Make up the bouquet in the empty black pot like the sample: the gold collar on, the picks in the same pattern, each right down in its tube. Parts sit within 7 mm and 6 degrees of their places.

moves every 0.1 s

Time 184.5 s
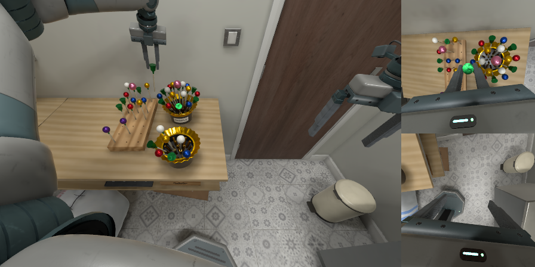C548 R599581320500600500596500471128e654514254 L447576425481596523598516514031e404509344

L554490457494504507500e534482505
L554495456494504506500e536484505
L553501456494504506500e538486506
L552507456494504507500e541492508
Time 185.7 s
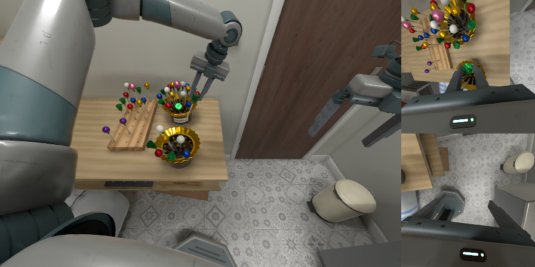C548 R599581320500600500596500471128e653514253 L497592383462592510592538496031e443504349

L527542463497502503500
L519541469497502503500
L507536477
L499529485
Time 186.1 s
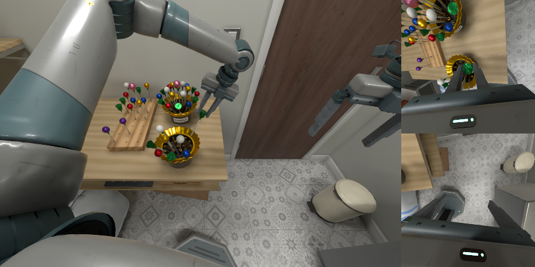C548 R599581320500600500596500471128e653514254 L503605374459591508591541493031e453510352

L496518492
hold
L498502498
hold
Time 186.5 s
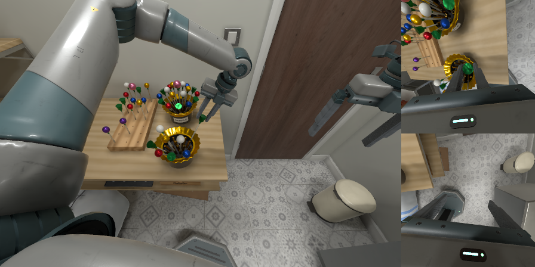C548 R599581320500600500596500471128e653514253 L502609372459591508591541493031e453512353

hold
hold
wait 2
L497499499
hold
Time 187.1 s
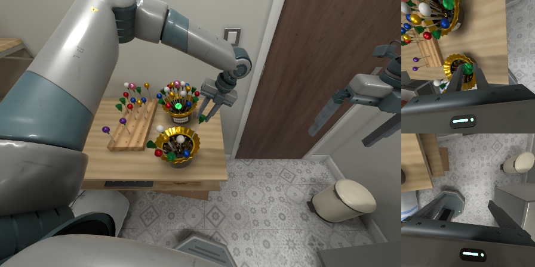C548 R599581320500600500596500471128e653514253 L502609372459591508591541493031e452512353

L497499499
hold
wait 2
L497502499
L496505499
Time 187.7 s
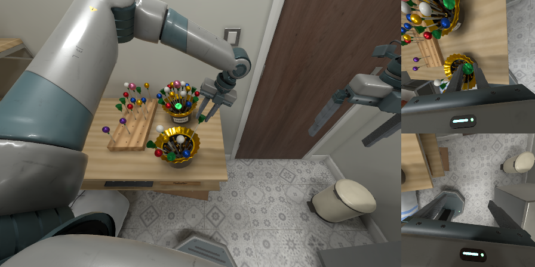C548 R599581320500600500596500471128e653514253 L502609372459591508591541493031e452512353

L494509498e501505502
L493512497e501505502
L490517495
L489521494
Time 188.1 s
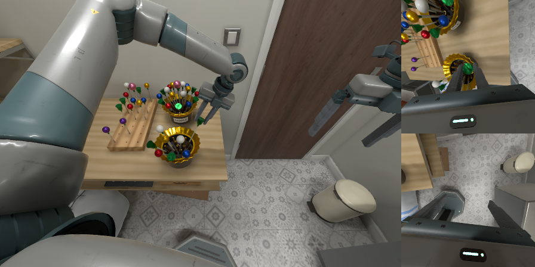C548 R599581320500600500596500471128e653514253 L500613372459591508591541493031e452514353

L488521493
L489519494
L492512496
L495506497
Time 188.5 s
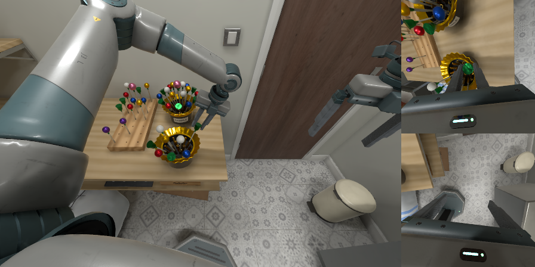C548 R599581320500600500596500471128e653514253 L496620370459591508591541493031e450517355

hold
hold
hold
hold
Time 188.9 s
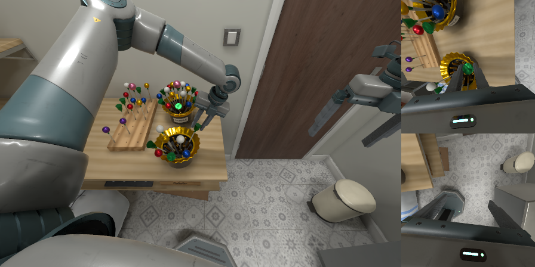C548 R599581320500600500596500471128e653514254 L496620370459591508591541493031e449517355

L498500499500500500511
hold
hold
hold
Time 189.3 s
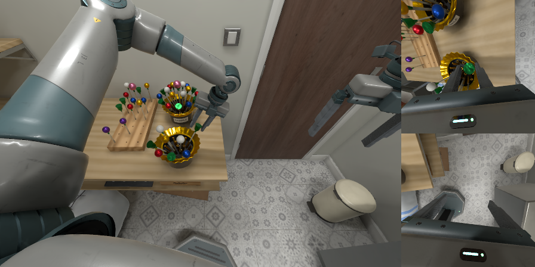C548 R599581320500600500596500471128e653514253 L496620370459591508591541493042e449517355

L503489500
L508471500
L503458507501500498500
L485457519501500496500e474477492
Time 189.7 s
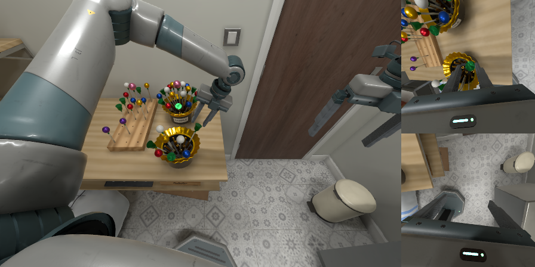C548 R599581320500600500596500471128e653514253 L498611371460591508591540493042e449514353

L464466531501500495500
L449477538502500493500
L444486541503500492500
L442492541503499492500
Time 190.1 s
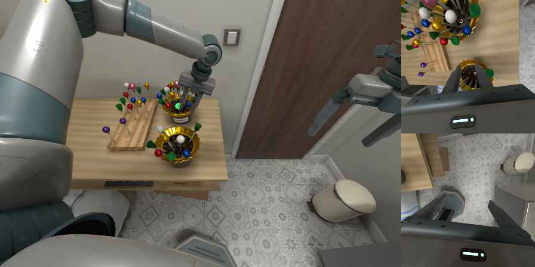C548 R599581320500600500596500472128e653514254 L483604383468594510594533494042e432509351

L443495541503499491500e440508491
L443497541503499491500e442510489
L443499541504500491500e440519488
L442501541504500491500e441528488
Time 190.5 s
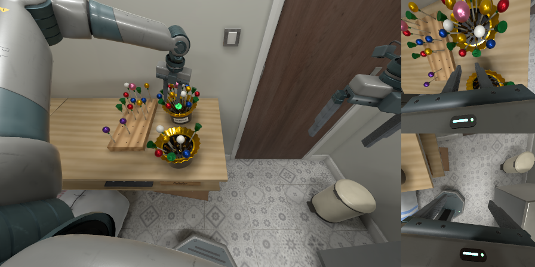C548 R599581320500600500596500471128e653514254 L464603398478597513597523495042e410513348

L442503540504500490500
L442504541504499490500
L442504540504499491500
L443505540504499491500
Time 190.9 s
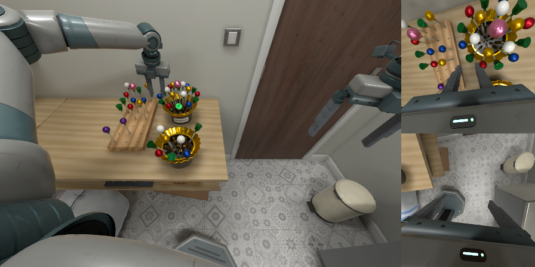C548 R600581320500600500596500471128e654514253 L445605411489598516599512497042e393522343

L443507539504500492500e473520489
L443510539504500492500e479519492
L445514537503500493500
L450519534503499495500
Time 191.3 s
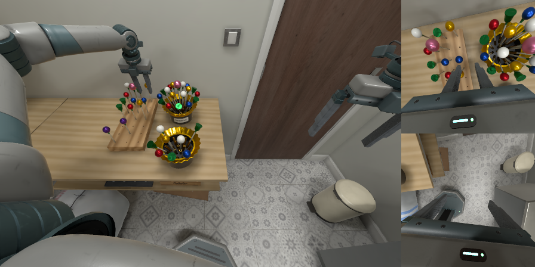C548 R600581320500600500596500471128e654514253 L429608423497598519600503497042e384529339

L461519525502499496500
L478513515502500498500
hold
hold
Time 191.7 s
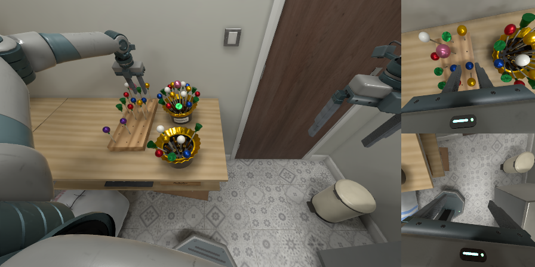C548 R600581320500600500596500471128e654514253 L419613430501598520600500497042e383534339

hold
hold
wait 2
L501498498
L503498498
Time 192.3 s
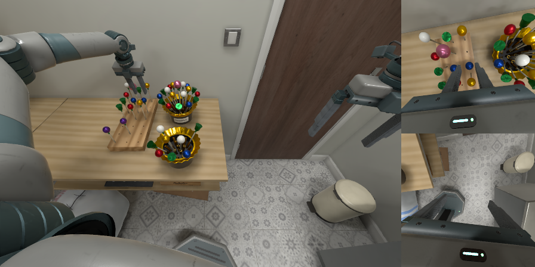C548 R600581320500600500596500471128e654514253 L419613430501598521600500497042e383534339

hold
hold
hold
hold
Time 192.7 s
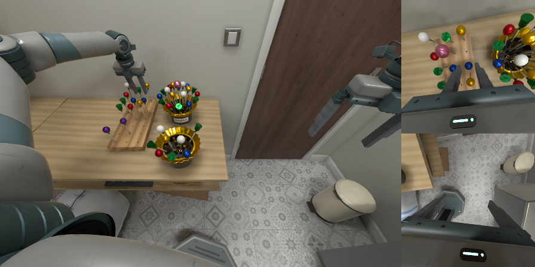C548 R600581320500600500596500471128e654514253 L419613430501598521600500497042e383534339

L500512499
L500525499
L500534498e506514507
L500533499e506512506
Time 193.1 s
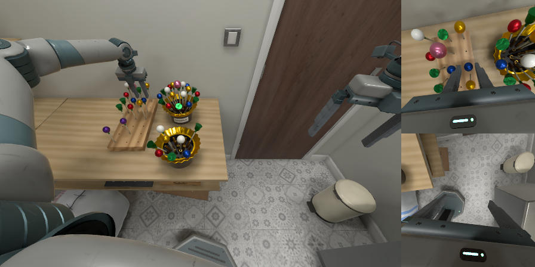C548 R600581320500600500596500471128e654514253 L419621430501598521600500497042e383537340

L500527499
L500520498
L501511498
hold
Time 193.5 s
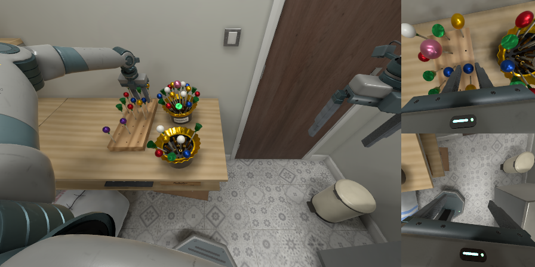C548 R600581320500600500596500471128e654514253 L419628430501598521600500497042e384539341

hold
L500499499500500500497
L500499499500500500496
hold
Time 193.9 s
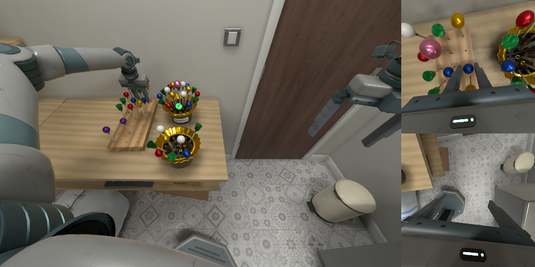C548 R600581320500600500596500471128e654514253 L419628430501598521600500497038e384540341

L501499499500500500497
hold
L500498499500500500497
hold
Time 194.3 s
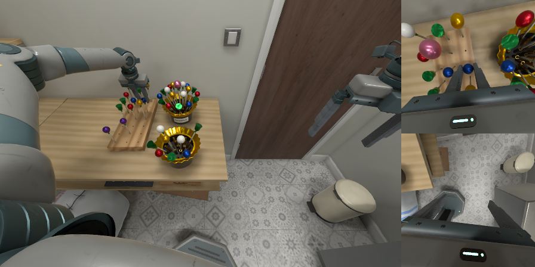C548 R600581320500600500596500471128e654514253 L420628430501598521600500497032e384540341

L500498499500500500497
hold
hold
L500499498501500500497
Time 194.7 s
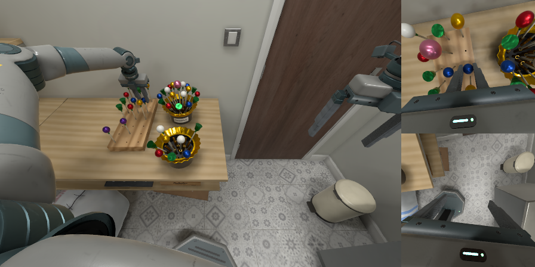C548 R600581320500600500596500471128e654514253 L419628430501598520600500497029e384540341

hold
L500499498500500500496
L500499499500500500509
hold
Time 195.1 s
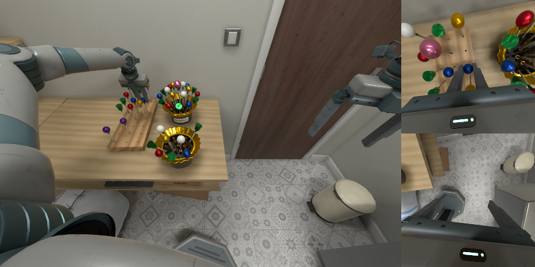C548 R600581320500600500596500471128e654514253 L419628430501598521600500497028e384540341

hold
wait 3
L501484498
L501468498
L503450497
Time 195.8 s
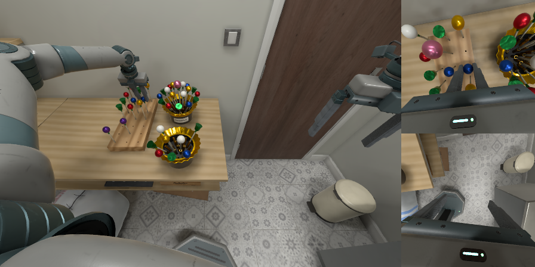C548 R600581320500600500596500471128e654514253 L420624430501598521600500497029e383538340

L505442493498500501500e504475498
L515444482496500502500e507471499
L527450471494500503500
L539461462492500505500
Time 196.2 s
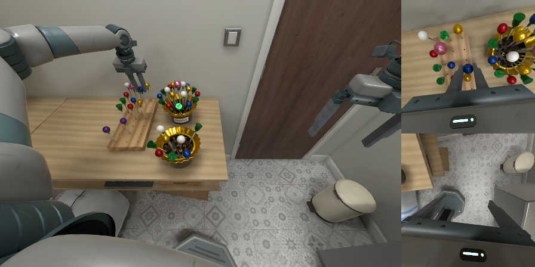C548 R600581320500600500596500471128e654514254 L424607426499598518600501497028e384529339

L546470459491500505500
L551478458490500506500
L554485459489500506500e535482516
L557489461488499506500e543482519
